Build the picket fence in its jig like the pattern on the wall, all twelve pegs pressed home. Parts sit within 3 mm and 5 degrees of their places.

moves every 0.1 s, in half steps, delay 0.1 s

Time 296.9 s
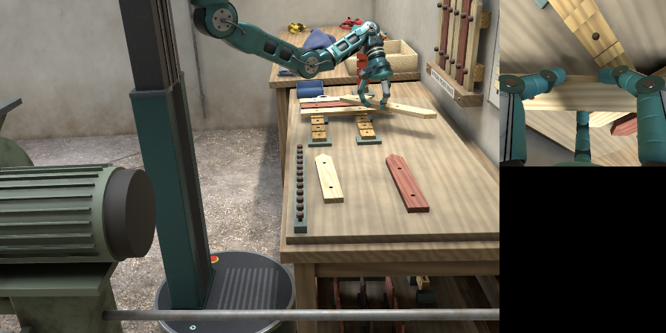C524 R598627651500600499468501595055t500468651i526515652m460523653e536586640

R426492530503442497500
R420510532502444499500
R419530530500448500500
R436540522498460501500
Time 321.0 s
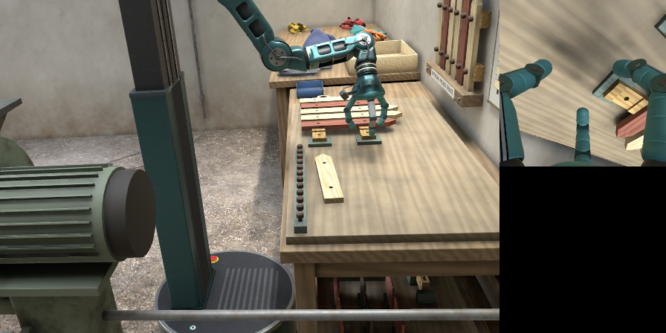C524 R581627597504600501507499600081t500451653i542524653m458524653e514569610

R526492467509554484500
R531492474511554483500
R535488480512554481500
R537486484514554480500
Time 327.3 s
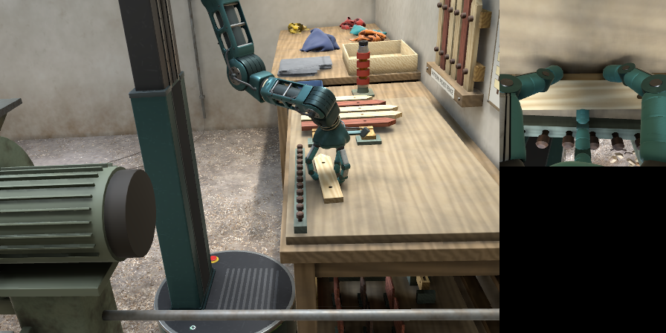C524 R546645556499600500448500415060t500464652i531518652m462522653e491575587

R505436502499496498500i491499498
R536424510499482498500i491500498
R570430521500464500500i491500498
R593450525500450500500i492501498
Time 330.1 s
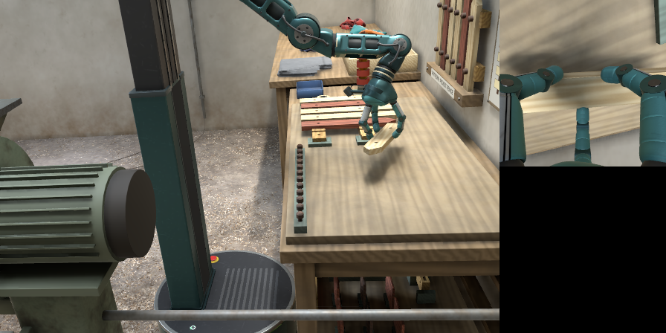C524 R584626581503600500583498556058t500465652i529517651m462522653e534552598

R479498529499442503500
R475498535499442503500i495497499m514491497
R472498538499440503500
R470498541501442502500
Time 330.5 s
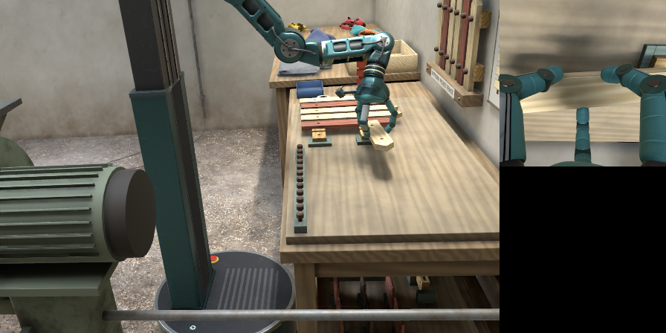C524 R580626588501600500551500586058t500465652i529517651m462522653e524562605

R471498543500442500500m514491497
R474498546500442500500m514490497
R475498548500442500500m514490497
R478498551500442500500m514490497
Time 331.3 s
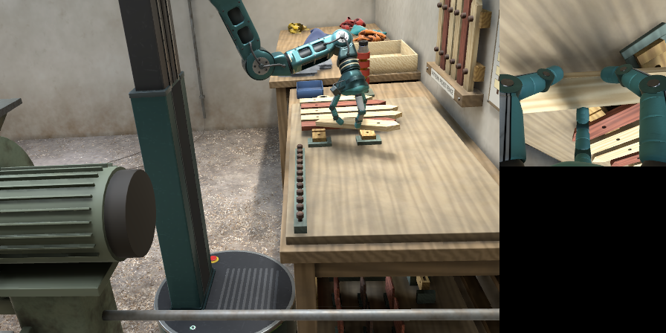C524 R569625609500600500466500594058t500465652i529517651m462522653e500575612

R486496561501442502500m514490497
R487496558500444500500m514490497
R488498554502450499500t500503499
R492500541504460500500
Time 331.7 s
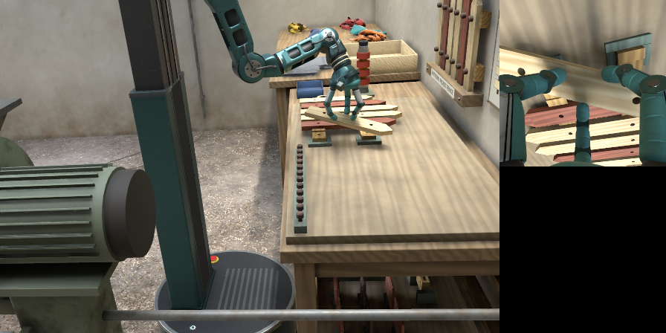C524 R566624621500600500430500572047t500469650i527516651m471517651e493577614

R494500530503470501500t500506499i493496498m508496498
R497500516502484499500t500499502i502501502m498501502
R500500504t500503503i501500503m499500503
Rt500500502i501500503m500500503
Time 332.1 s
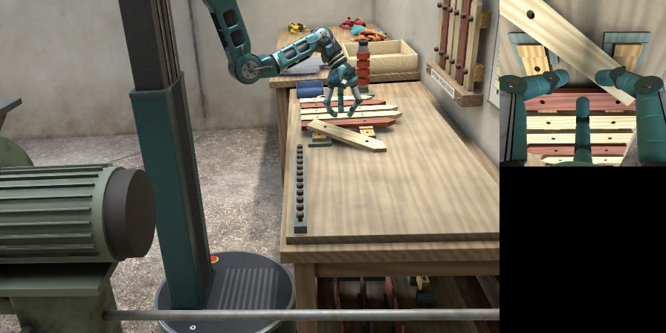C524 R565624627500600501418499558038t500471651i523514651m477513651e490578614

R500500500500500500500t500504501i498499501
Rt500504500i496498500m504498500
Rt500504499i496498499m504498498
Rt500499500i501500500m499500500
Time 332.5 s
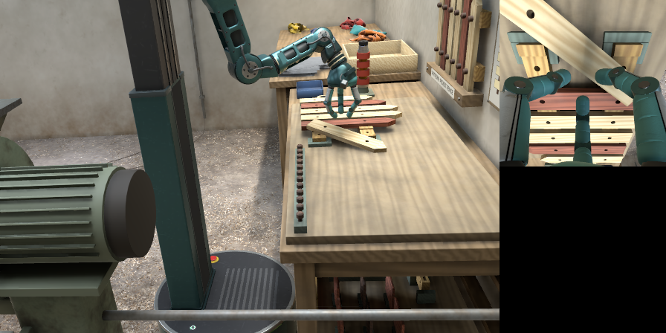C524 R565624627500600501418499558033t500475653i522513652m479512653e490578614

R500502496503506501500t500492500i506504500m493504500
R501506491503516501500t500487500i511507500m488507500
R501508485505524502500t500484500i514508500m485509500
R501510480508528504500t500483500i516509500m484509500
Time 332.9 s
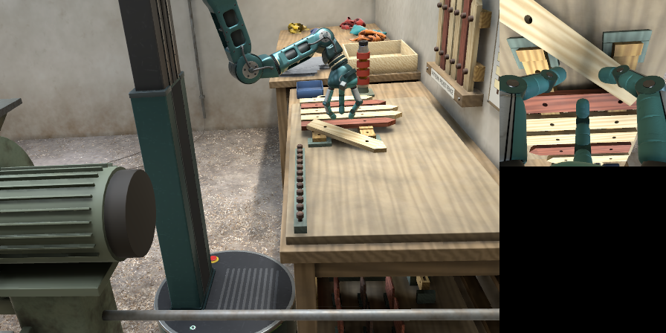C524 R565625626499600503423498564050t500466652i529516652m471516652e490578614

R503510480508530504500t500487500i512507500m488507500
R502512478508534504500
R502512478510536503500
R502514478510536503500
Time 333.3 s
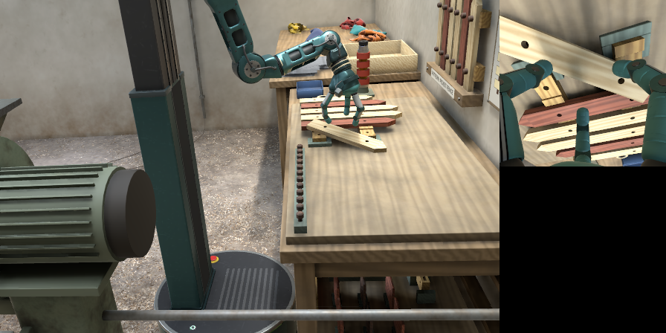C524 R566628621498599510440491580081t500451652i542524652m458524652e493577613

R502512478508532504500
R501512480508530504500
R502510482505528502500
R501508485505524502500
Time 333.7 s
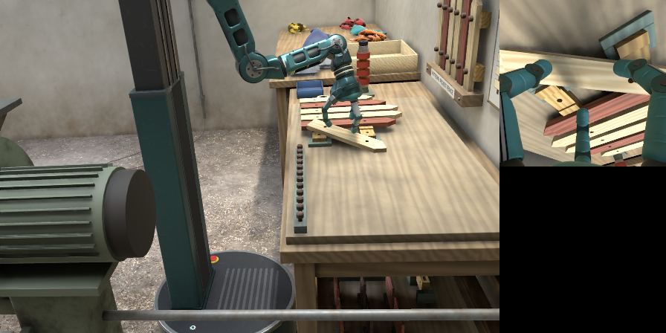C524 R566630617499599517462484591082t500451652i542525652m457525652e495577612

R500504489503514503500
R499502496501506502500
hold
hold
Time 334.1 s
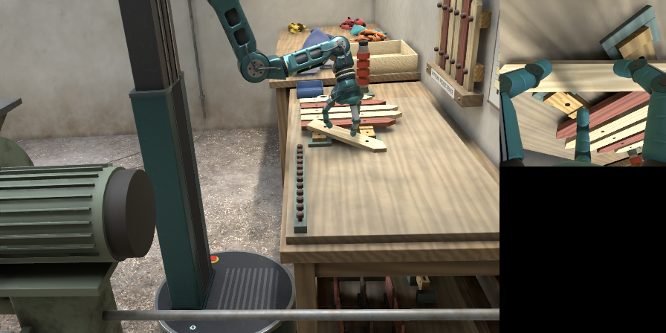C524 R566631615499598518471482594082t500451652i542525652m457525652e497576611

R499518503505500496500
R500536504508500493500
R498540505
R500532506
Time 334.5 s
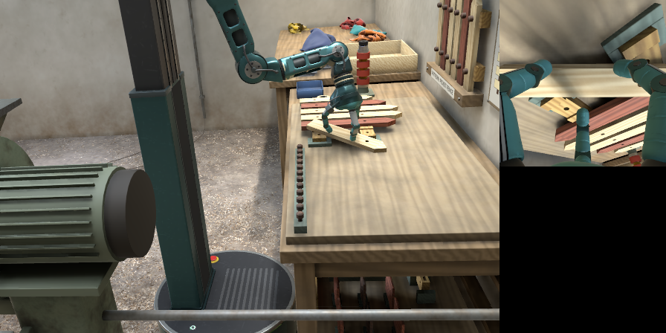C524 R566636616502598522470480593082t500451652i543525652m457525652e495577610

R500526506
R502518506
R501510502
hold
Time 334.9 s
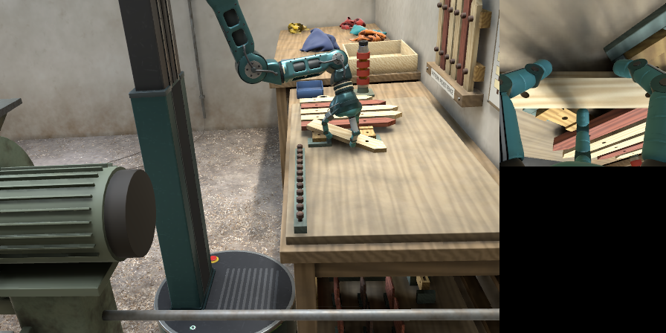C524 R566641617502598522470480593082t500451652i543525652m457525652e495577611

hold
Rt500503500i498499500m502499500
Rt500508500i493496500m507496500
Rt500512500i490494500m510494500
Rt500512500i490494500m510494500
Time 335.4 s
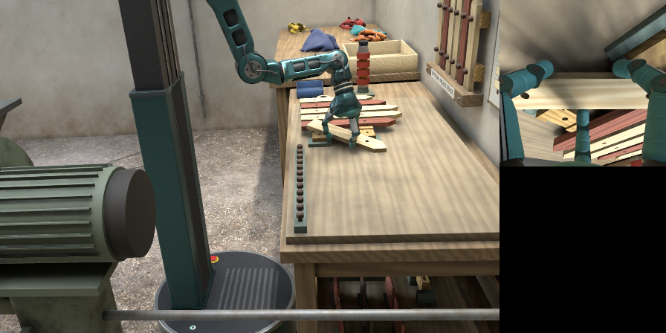C524 R566641617502598522470480593077t500454652i541523652m459523652e495577611

Rt500501500i490494500m499500500
Rt500497500i490494500
Rt500501500i495497500m501499500
Rt500507499i497498498m507496499
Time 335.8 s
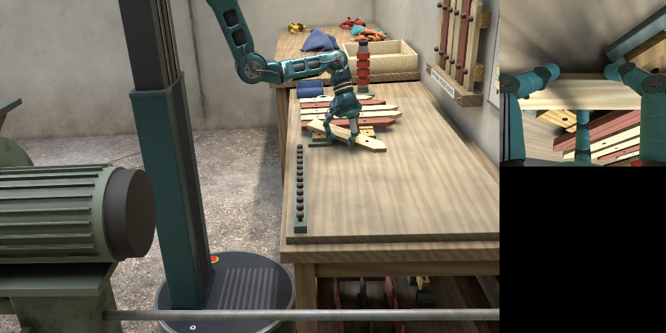C524 R566641617502598522470480593065t500459653i532518653m461523653e494577611

Rt500511498i494496497m512493498
Rt500511497i490494496m514492497
Ri491495497m514492497
hold
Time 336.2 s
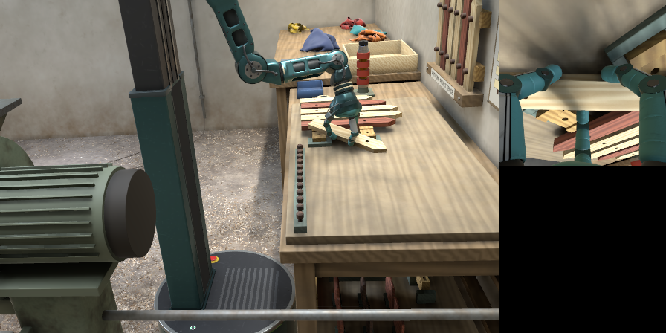C524 R566641617502598522470480593060t500463652i529517652m461522653e494577611

hold
R501484504494498500500
R502470506485496501500
R503464509481490501500
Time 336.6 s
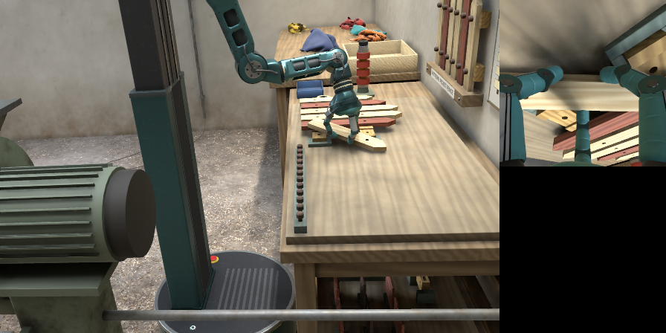C524 R566639617502598519470483594058t500464652i528516651m461522653e495577611

R503464514478480499500
R503472518480470499500
R503482520487462499500
R503492520493456498500
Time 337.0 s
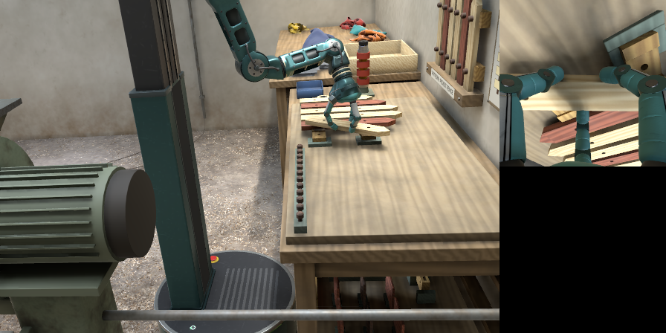C524 R567633620501600504454496589058t500466651i527516651m461523653e495576614

R503498520497452499500
R503504520500454500500
R503508520500458500500
R504510518500464500500
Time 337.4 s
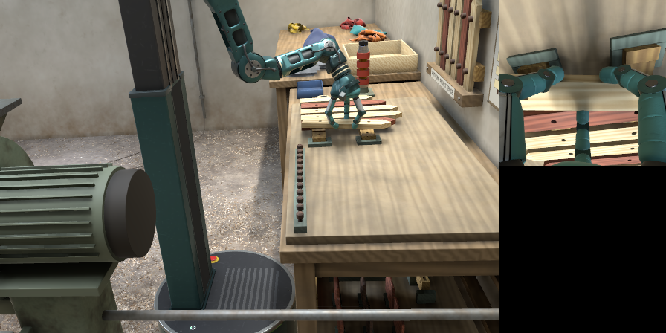C524 R568633624500600502427499568057t500466651i527516651m461523653e492577614

R503510514502474499500
R501506508502486499500
hold
hold
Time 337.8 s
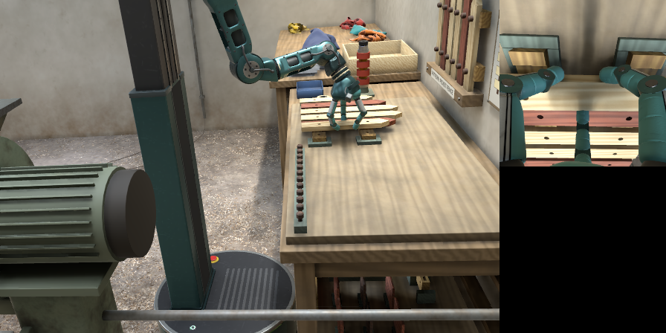C524 R568635627500600502416499555057t500466651i527516651m461523653e491577614

hold
R499510498515500501500
R498520494530502500500
R498522494525502497500
R499518496512500498500
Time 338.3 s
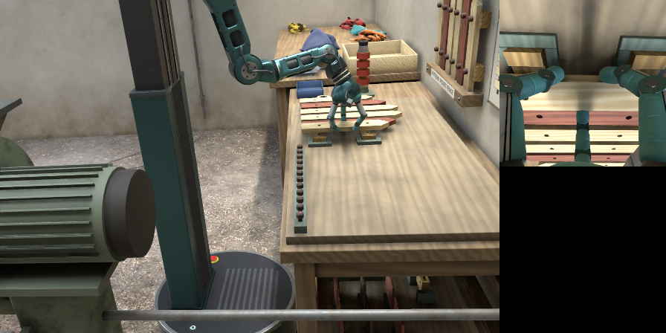C524 R568637627500599513417493555057t500466651i527516651m461523653e490578612

R498510494
R499504492498500501500
R501500497490500502500
R501500504482500503500
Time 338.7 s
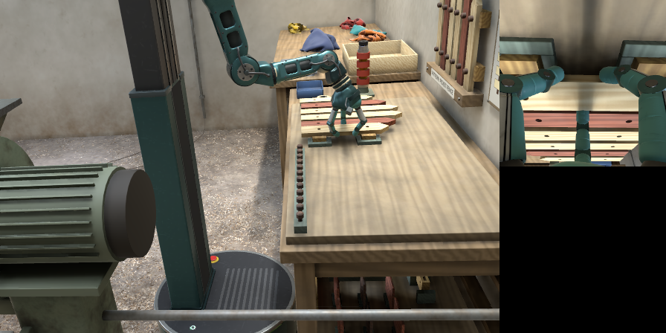C524 R568640626500598518417491554057t500466651i527516651m461523653e488578611

R500502506481500501500
R500502506485500501500
R499502503492500501500
hold
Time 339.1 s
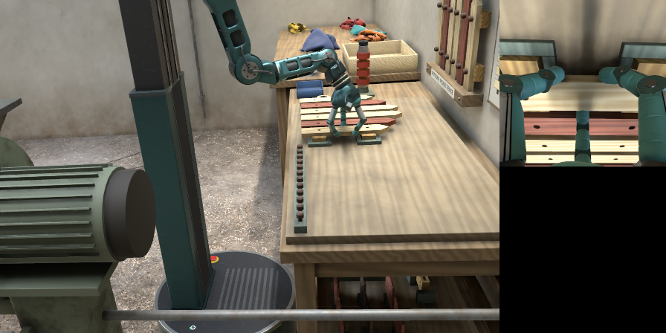C524 R568640626499600506417496555057t500466651i527515651m460523653e491578613

hold
Ri495497498
Rt500501500i499499500m511494498
Rt500493501i507504501m504497499
R501500502t500488501i513507501m500500499
Rt500488501i513508501m499500500
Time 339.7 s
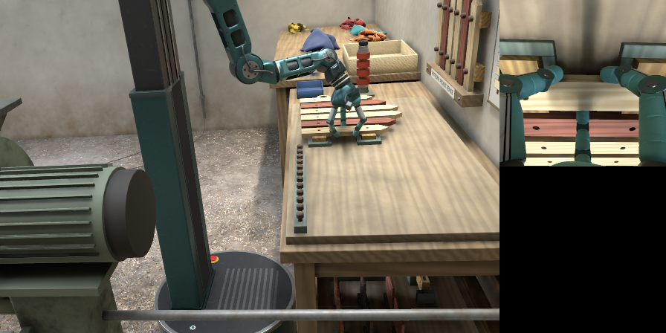C524 R568640626499600504417497555062t500463652i530517652m460523653e491578613

R500500500t500491500i510506500
Rt500497500i504502500
hold
Rt500501500
hold
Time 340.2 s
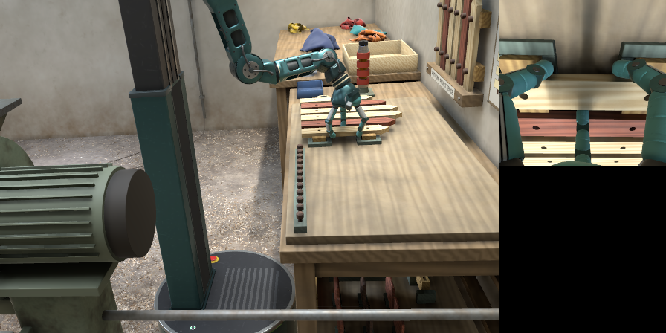C524 R568640627499600504417497555078t500453652i541524652m460523653e491578613

Ri499500500
R501500502
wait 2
Rm500500499
R499500503
hold
Rm499501500
R501498502
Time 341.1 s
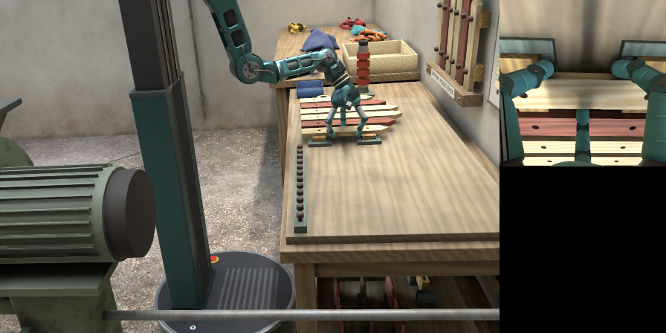C524 R568640627499600504417497555076t500453652i541524652m461523652e491578613

R501488502m498501501
R497474499500502500500t500503500i498499500m502499501
R482456487498508501500t500508500i493496500m507496500
R461444474498514501500t500512500i490494500m511494500
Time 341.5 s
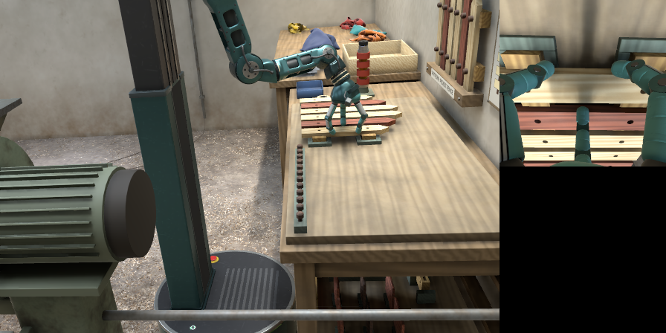C524 R567636627499600504418497556075t500454653i540523652m461523653e491578613

R430454456498526501500t500512500i490494500m511494500
R407474439496536501500t500512500i490494500m511494500
R395490430496540501500t500512500i490494500m511494500
R394498428496542501500t500505500i490494500m505497500
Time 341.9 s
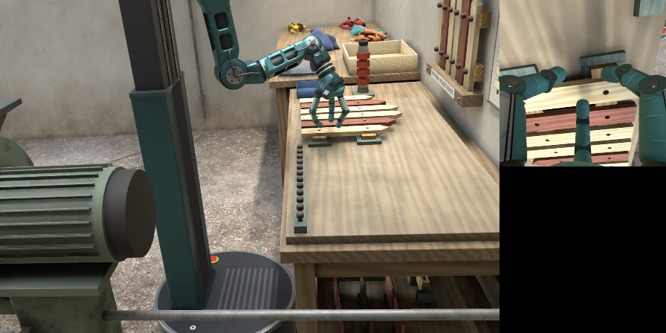C524 R552628616500600503431498572045t500470653i528516652m474515653e479580609

R400504432496540501500t500505500i496498500m505497500
R409510440496536501500t500503500i496498500
R432520455498526501500t500504499i497498499m505497498
R458526473498516501500t500502500i498499500m502499500
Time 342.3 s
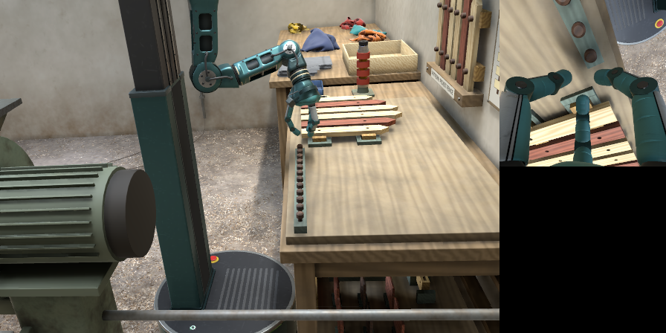C524 R531629602500600501454500589031t500477653i521512652m480512653e460579604

R482518487
hold
hold
hold
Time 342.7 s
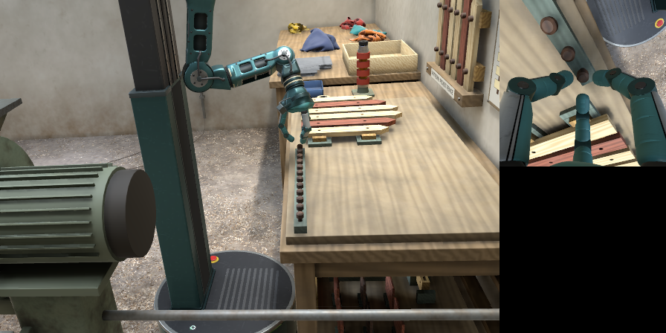C524 R527632600500600500458500591028t500478653i520511652m481511653e455578604

R501518502
R501536502
R501532502
R502520499t500503500i498499500m503498500
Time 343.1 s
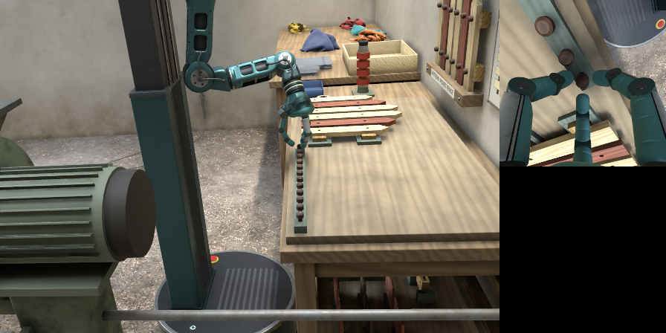C524 R527637600500600500458500591028t500478653i520511652m481511653e455578604

R502510499500502500500t500505500i493496500m505497500
Rt500505500
Rt500505500m505497500
Rt500505500i496498500m505497500
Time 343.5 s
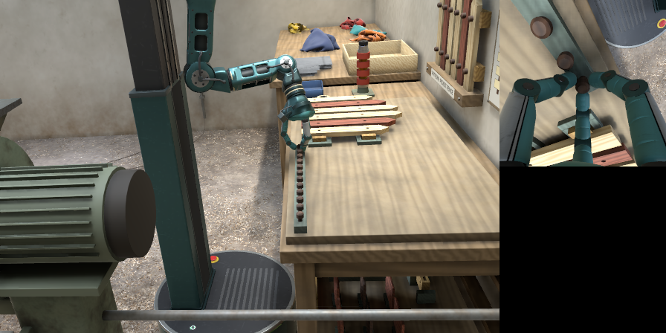C524 R528639600500600500459500591017t500483653i514508653m485509653e455578604

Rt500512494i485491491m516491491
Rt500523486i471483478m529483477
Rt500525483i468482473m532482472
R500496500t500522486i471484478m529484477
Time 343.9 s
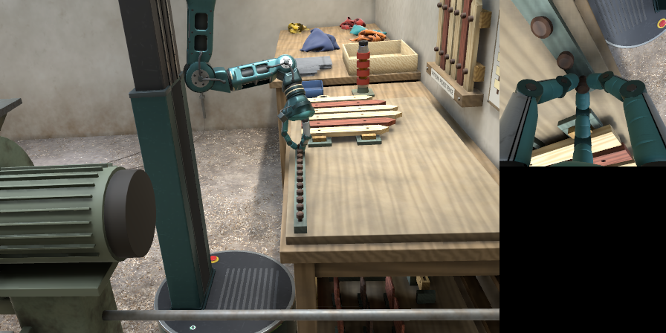C524 R528639600500600500459500591011t500486652i512507652m488507652e455578604

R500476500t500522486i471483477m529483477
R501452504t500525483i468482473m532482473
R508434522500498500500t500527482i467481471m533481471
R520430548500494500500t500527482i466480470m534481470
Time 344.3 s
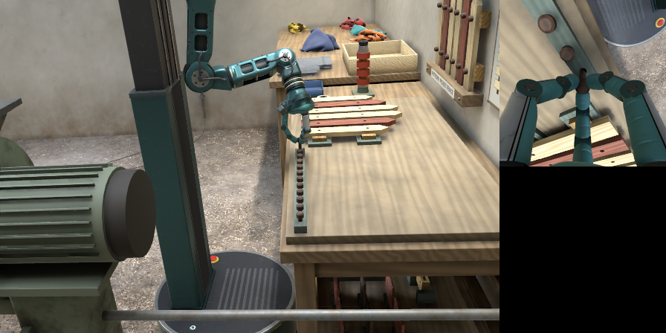C524 R528632601500600500458500591010t500486651i512507651m488507652e455578604

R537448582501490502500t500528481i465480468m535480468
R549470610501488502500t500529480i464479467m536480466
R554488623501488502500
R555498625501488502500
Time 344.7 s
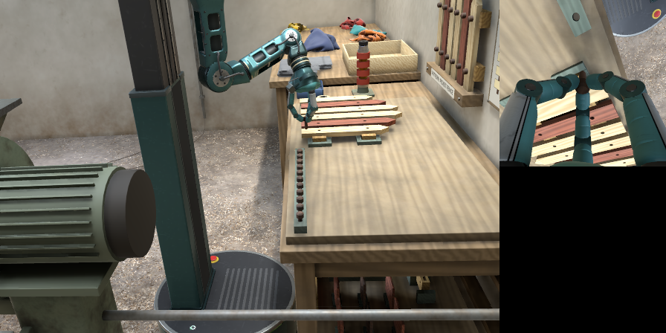C524 R536622620500600500452500588010t500486651i512507651m488507651e468580605

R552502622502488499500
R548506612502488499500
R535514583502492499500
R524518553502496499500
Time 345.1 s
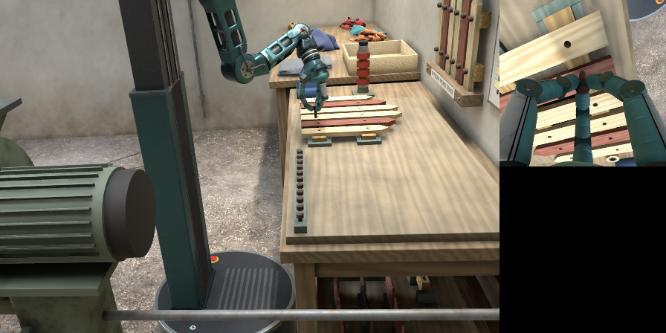C524 R547623645500600499444500583010t500486651i512507651m488507651e485578617

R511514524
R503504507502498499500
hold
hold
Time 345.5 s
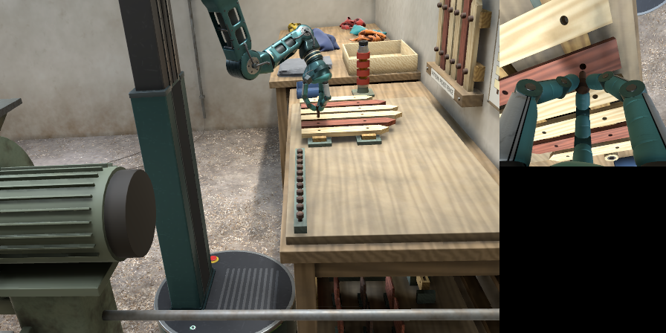C524 R549625650500600500443500582010t500486651i512507651m488507651e489577622

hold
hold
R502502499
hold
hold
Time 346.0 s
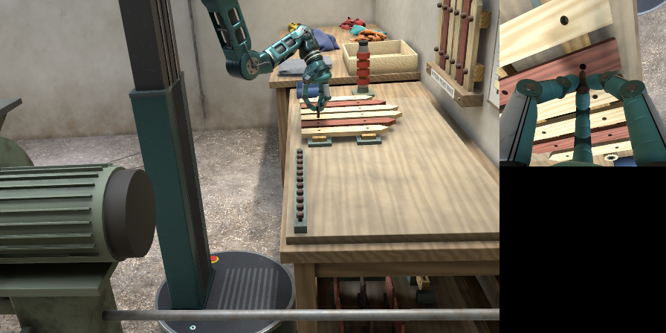C524 R549626650500600500443500582010t500486651i512507651m488507651e489577621

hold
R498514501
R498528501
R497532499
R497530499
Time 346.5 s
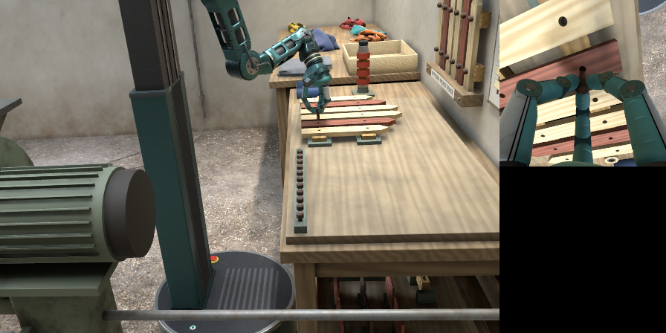C524 R548628650500600500443500582010t500486651i512507651m488507651e488577621

R500526500
R500522500
R500518500
R500516500t500522486i471483477m529484477
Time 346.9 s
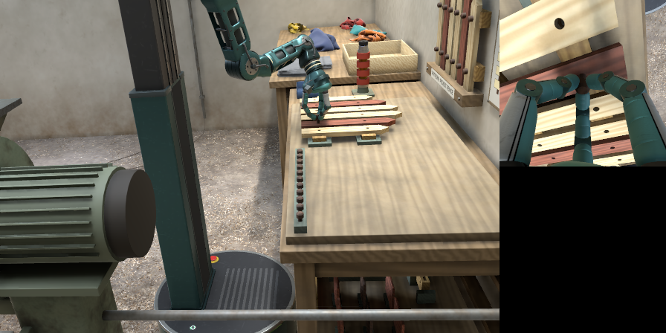C524 R548634650500600500443500582010t500486651i512507651m488507651e488577621

R500508500t500508496i489493494m511494494
R500504500t500499500i500500501m500500501
Rt500499500i501501500m499500500
R500500500t500499500i501501500m499501500
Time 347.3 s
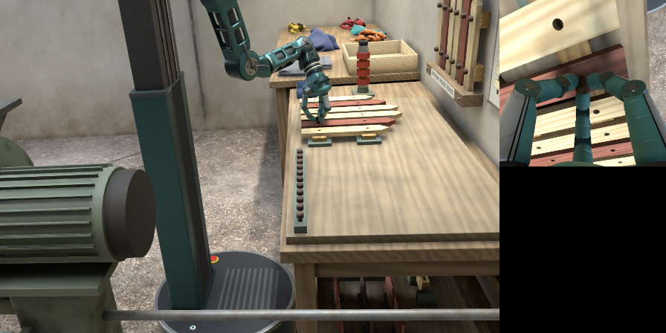C524 R548635650500600500443500582014t500484651i513507652m487508652e488577621

R500484500t500498500i501501499m499501499
R497464503t500496500i504502499m496503499
R488462515t500494500i505503500m495503500
R482476526t500496501
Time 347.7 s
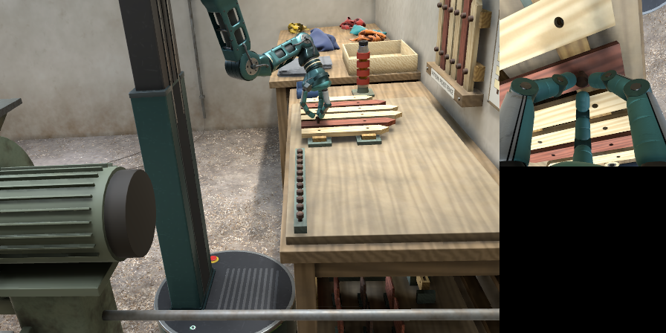C524 R548631650500600500443500582020t500481651i516509651m484509652e488577621

R486498520
R495516508
R499530503
R500534500
